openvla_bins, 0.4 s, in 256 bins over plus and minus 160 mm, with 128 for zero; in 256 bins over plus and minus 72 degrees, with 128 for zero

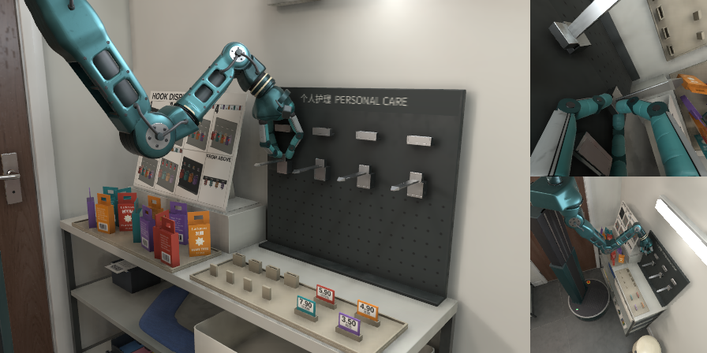R 36 -54 1068, 16 92 37, -97 8 23, 13, tips 0 -20 152, 4 2 145, -18 10 151. Base. Camera 427, 0 -98 -21

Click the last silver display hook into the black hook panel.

128 124 127 128 128 128 0 128 128 128 128 128 128 128 128 128 128 128 128
